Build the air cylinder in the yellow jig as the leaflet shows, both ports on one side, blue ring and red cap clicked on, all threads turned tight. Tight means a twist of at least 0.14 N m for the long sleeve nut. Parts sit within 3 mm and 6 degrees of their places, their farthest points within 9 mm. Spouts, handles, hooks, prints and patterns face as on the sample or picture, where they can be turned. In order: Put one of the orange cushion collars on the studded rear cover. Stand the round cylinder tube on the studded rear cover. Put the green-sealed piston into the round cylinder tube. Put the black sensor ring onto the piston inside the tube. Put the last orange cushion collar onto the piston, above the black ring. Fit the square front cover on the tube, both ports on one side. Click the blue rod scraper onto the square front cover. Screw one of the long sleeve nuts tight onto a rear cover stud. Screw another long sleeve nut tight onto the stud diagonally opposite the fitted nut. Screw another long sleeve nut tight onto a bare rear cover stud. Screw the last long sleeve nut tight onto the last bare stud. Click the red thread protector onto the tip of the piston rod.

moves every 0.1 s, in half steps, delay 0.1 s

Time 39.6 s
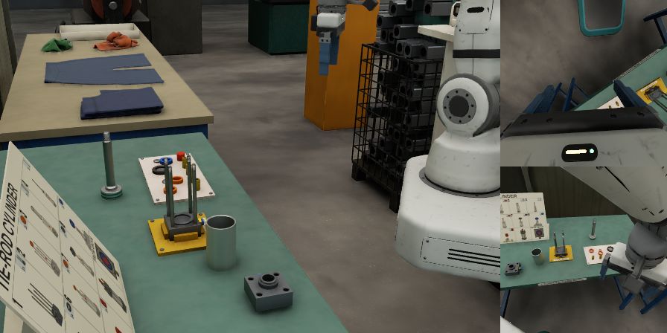C521 R552564573501600500469500405110e602461509

hold
B503500503
B512500511
B524501523
B535501536
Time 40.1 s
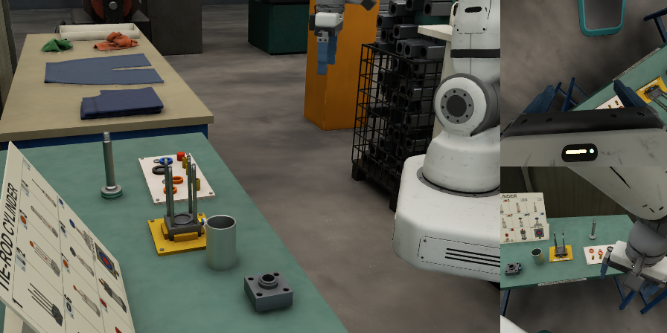C521 R547563573500600500471500404110e598461509

R494502500 B542501545
B545501551
B543502553
R498500498 B536502550
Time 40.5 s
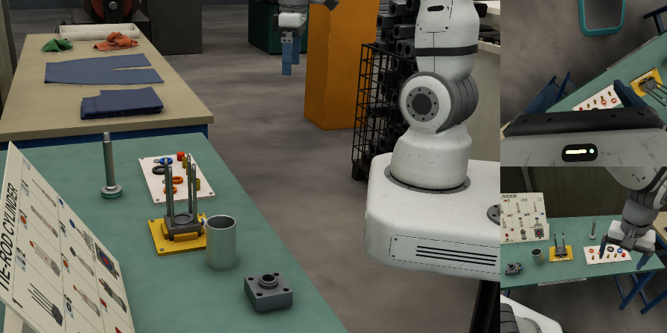C521 R523564571501600500479500402110e580461512

B526502541
B513503525
hold
R504498500
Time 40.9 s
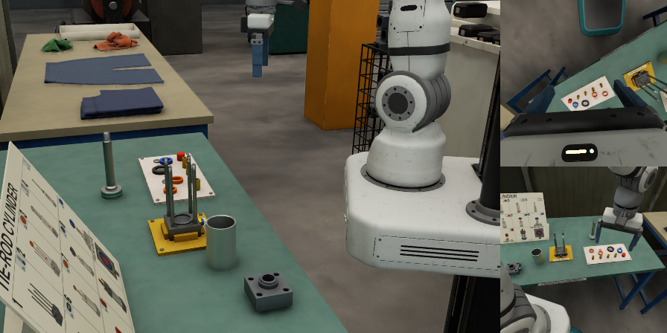C521 R511564567501600500486501401110e573461512

hold
hold
hold
R502500500
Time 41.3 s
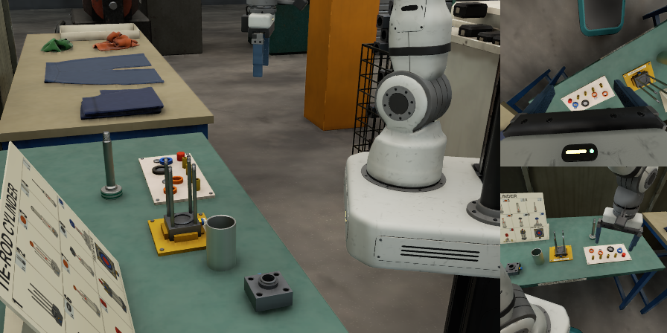C521 R511564568501600500486500401110e573461512

hold
hold
B500500500
R500506500e500506500
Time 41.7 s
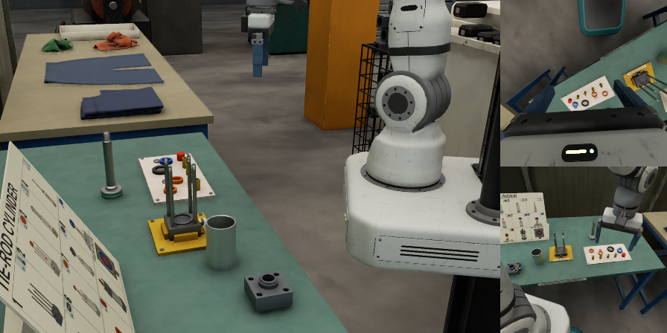C521 R511564568501600500486500401110e572461512

R500520500e500520500
R500536500e500536500
R502548500e498546502
R500558500e496548504
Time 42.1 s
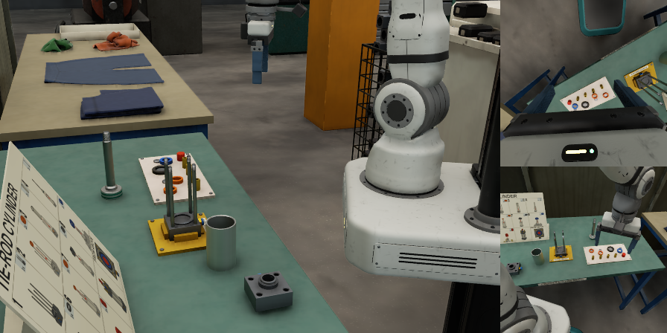C521 R511570568501600500486500401110e572467513

R500554500e496546502
R500548500e498544500
R500540500e502544500
R500544500e500544500
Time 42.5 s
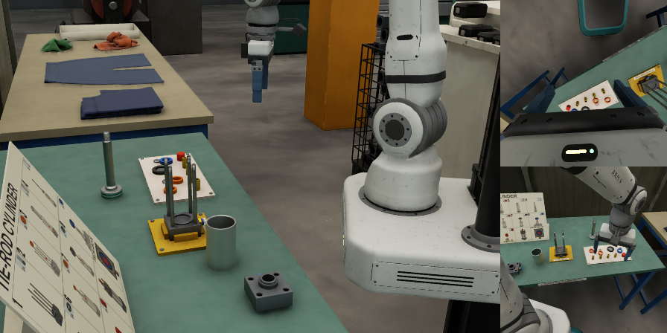C521 R512580568501600500486500401110e572476513

R500542500e502544498
R500540500e502544498
R500532500e506544495
R500520500e506532495
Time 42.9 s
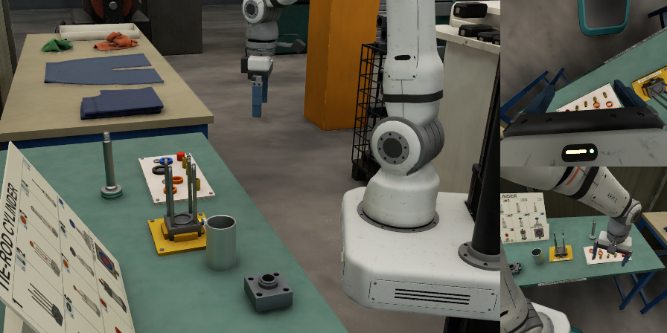C521 R511589568501600500486500401110e572485513

hold
hold
R500500500
hold
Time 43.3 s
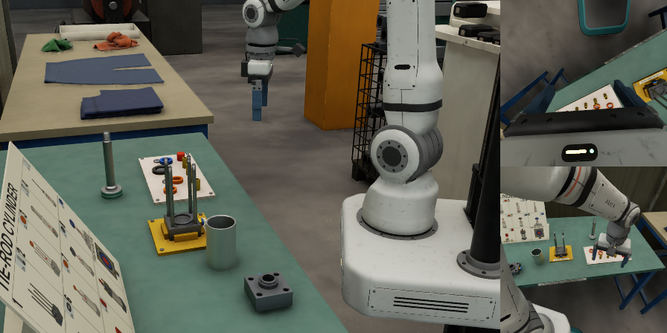C521 R512589568501600500486500401110e573487512

hold
R494500483499492494460
R484500464498484486460
R467510439499472474460
R451522425500464468460
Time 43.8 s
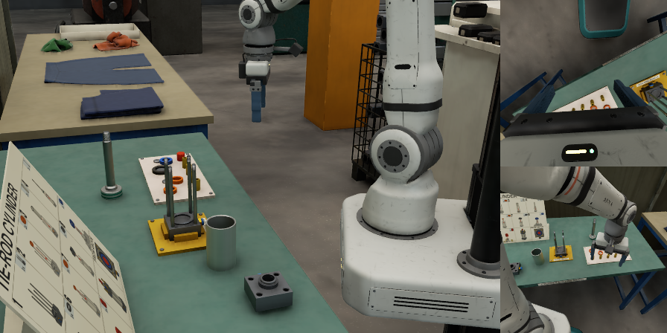C521 R509589563507600500493501400104e570487513

R435536421502458462460
R425540428504458461460
R419546443508456461463
R414548455510456463500
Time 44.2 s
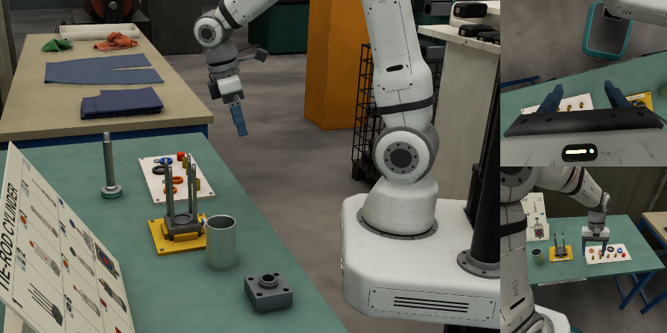C521 R496596548532594508522501402068e548492515

R408552470512456462500
R403554483516456464500
R403558497518456468500
R404558507521456469500
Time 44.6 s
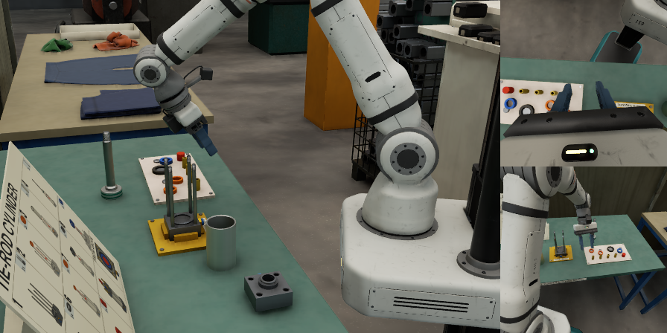C521 R477607543550582529551500414044e521507513

R408562519523456471500
R414566524525458473500
R440560523522466479500
R466548518517476486500
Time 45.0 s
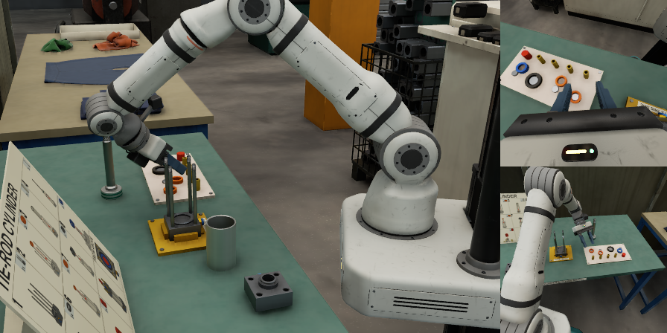C521 R459619546552564556573499432044e502526508

R487526512509486495500
hold
hold
R500498502
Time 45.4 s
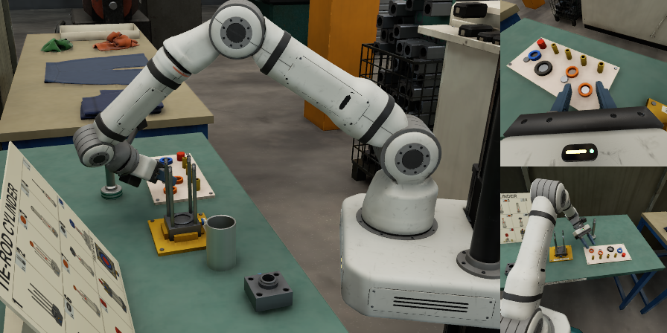C521 R456624548550559564579500439044e499530507

hold
R504504504
R511512509
R514522513
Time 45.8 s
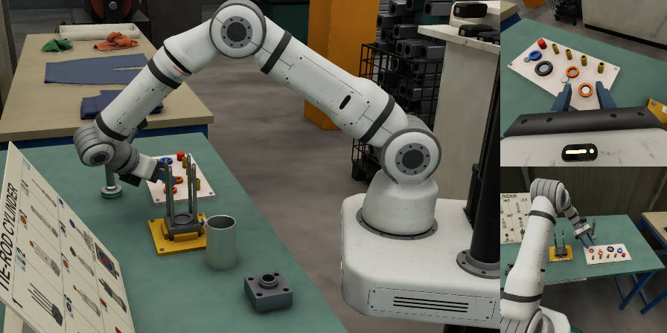C521 R457625548550559564579500439044e499530507

R511528511
R507528507
R505524506
R504518504
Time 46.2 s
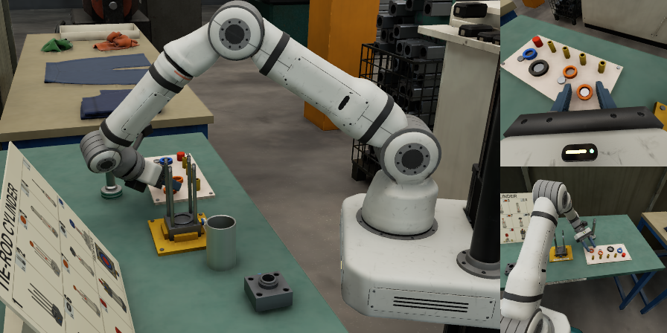C521 R459630550550559564579500439044e498532508

R502508502
hold
hold
R500500500500500500480
hold
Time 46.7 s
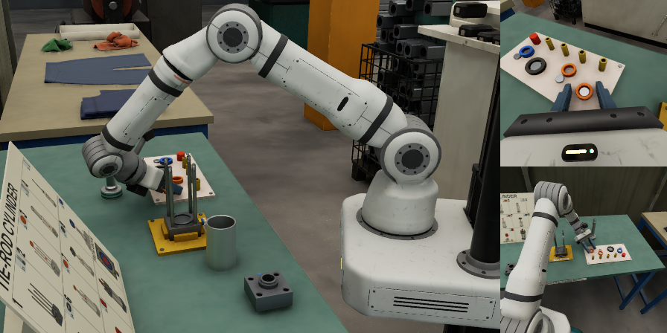C521 R459632551550559564579500439044e497532509

hold
hold
hold
hold
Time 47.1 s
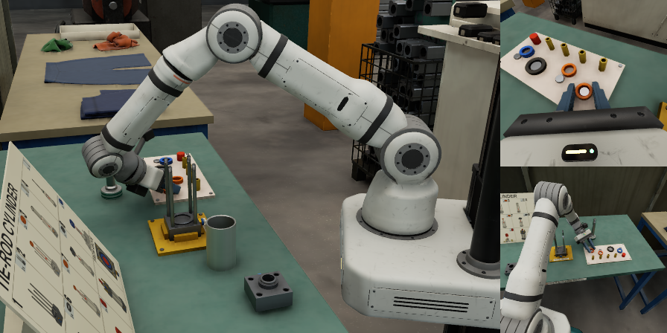C521 R459632551550559564579500439031e497532509

R500490500
R500474500500500500493
R500450500
R502430498500496500500
R503410492500494500500
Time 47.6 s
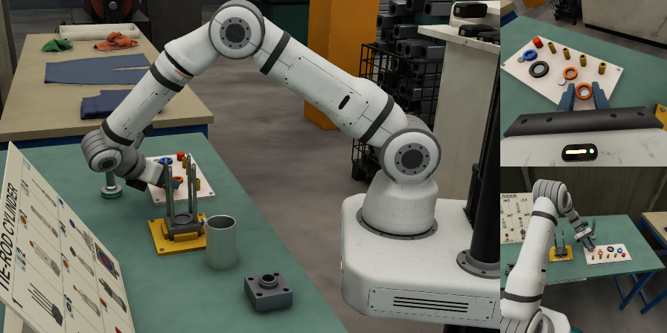C521 R459625551550559564579500439031e501527508

R504398483500492500500
R507392475500494500500
R510394465500494500500
R515402452500494498500
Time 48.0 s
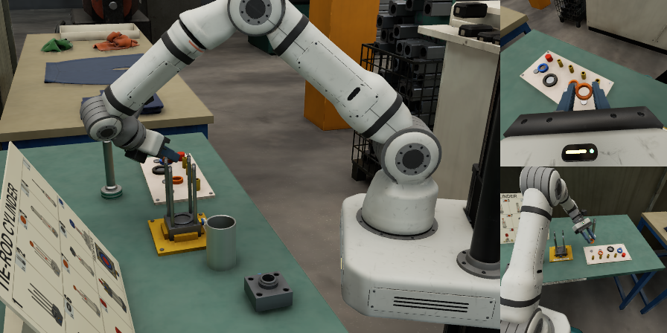C521 R460605547546559566582500443031e511515505

R519410437500492498500
R522422425500492500500
R525436415500492500500
R525452405500494500500
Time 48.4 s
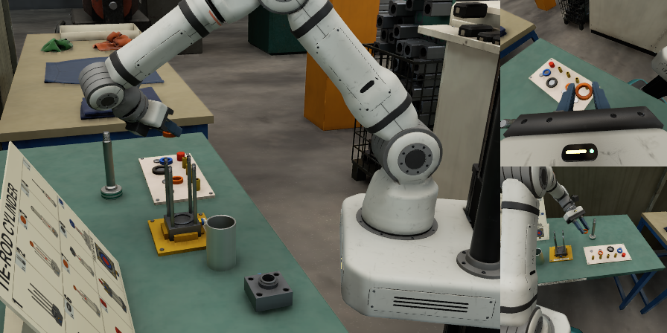C521 R464586531542559569586500448031e521507498

R529470398500494498500
R529490398500494498500
R529510400500494500500
R523526419500494500500
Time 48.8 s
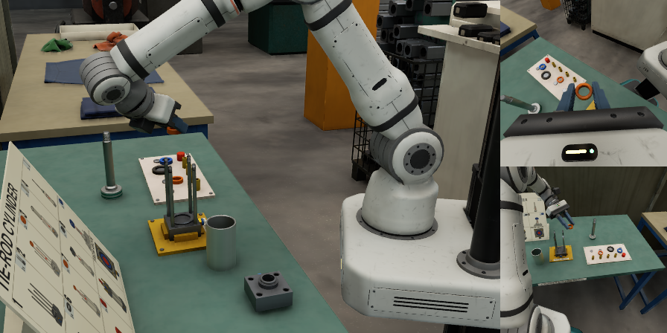C521 R469582514539559571588500452031e527504490

R514534446
R507528473500498500500
R503516490
R502504498
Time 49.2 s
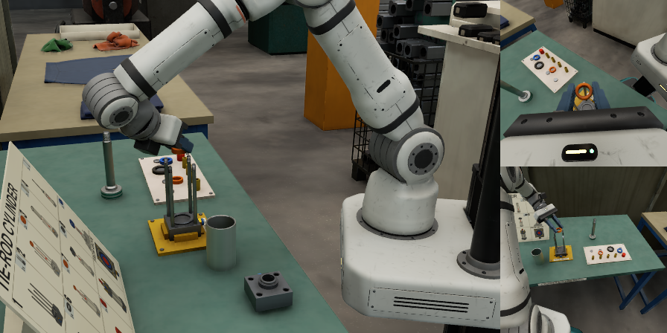C521 R471588503537558572589500454031e526505485

hold
hold
R498504500
R498508500
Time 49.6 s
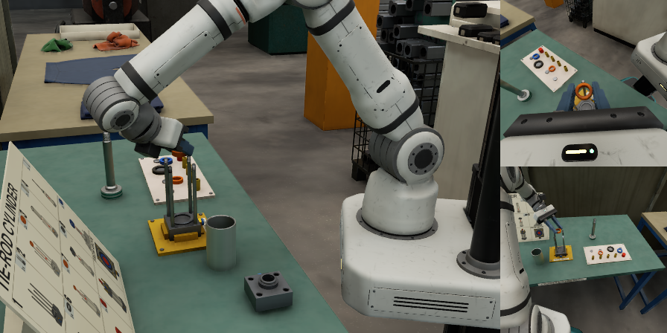C521 R471588503537559572589500454031e526505485

R496510502
R498512502
R498524502
R500540500
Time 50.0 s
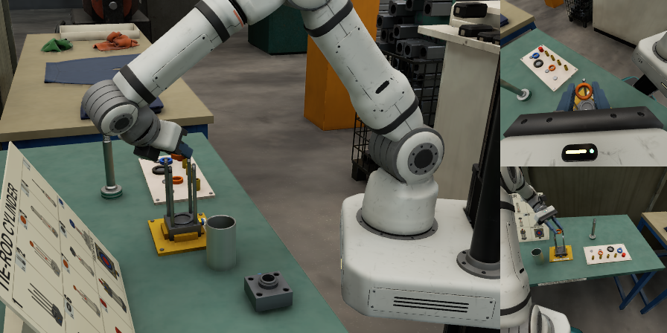C521 R471591504537559572589500454031e524507485

R500550500
R500552500
R500554500
R500554500
